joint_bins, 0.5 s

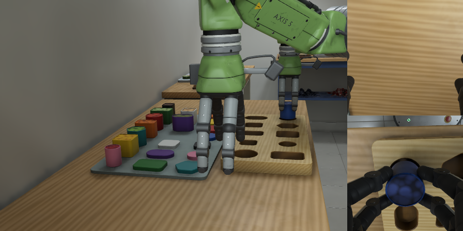R joints -15 -56 44 120 126 139 52, 241 -154 70, 1 0 -100, 0 100 0, 27, tips 19 -21 146, 18 22 146, -18 22 146, -18 -21 146. L joints 45 -29 82 61 118 150 -17, 340 459 138, 0 0 -100, 0 100 0, 126, tips 18 74 147, 18 -74 147, -18 -74 147, -18 74 147. Torso joints 786. Base. Camera 244 1045 342, 28 -93 -24, -96 -27 -5

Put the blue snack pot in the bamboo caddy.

128 138 108 127 143 107 143 71 128 120 129 128 137 130 128 137 130 128 119 130 128 128 128 128 128 128 128 255 128 128 128 128 128 128 128 128 128 128 128 128 128 128 128 128
